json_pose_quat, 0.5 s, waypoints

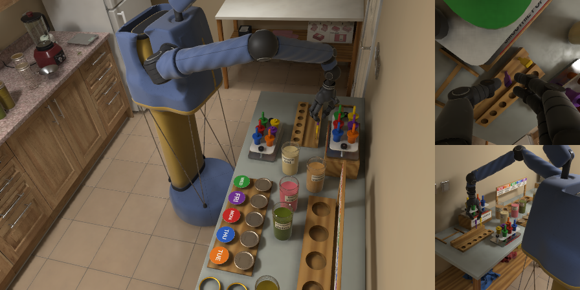R 769 124 147, -12 -6 -99, -57 -81 12, 24, tips 0 -24 177, 15 22 178, -15 23 178. Base. Camera 1188 -1380 1397, -44 59 -68, 86 50 -11
{"arm": {"position": [0.769, 0.124, 0.147], "rotation": [0.048, 0.950, -0.304, -0.046], "gripper": 0.024, "thumb": [0.000, -0.024, 0.177], "index": [0.015, 0.022, 0.178], "middle": [-0.015, 0.023, 0.178]}, "base": [0.000, 0.000, 0.000]}

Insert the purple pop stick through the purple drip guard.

{"arm": {"position": [0.767, 0.124, 0.121], "rotation": [0.050, 0.951, -0.302, -0.045], "thumb": [0.000, -0.024, 0.176], "index": [0.015, 0.023, 0.178]}}
